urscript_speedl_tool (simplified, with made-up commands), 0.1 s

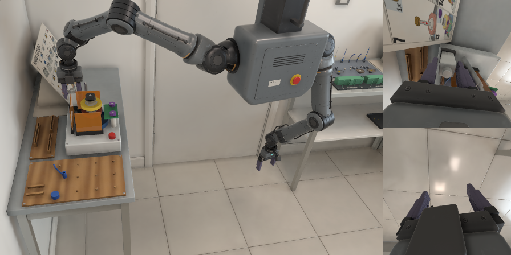R 544 1399 1505, 0 100 0, 87 0 49, 94. L -431 846 1275, 0 100 0, 97 0 22, 45. Base. Camera 1777, 5 61 79, 100 -8 0

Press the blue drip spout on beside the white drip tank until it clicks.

right: speedl(in_tool([0.000, 0.000, 0.000, 0.00, 0.00, 0.00]), a=5)
right: rq_move(0)
left: speedl(in_tool([-0.026, -0.006, -0.155, -0.01, 0.00, -0.05]), a=5)
left: rq_move(133)
set_base([0.000, 0.000, 0.00])
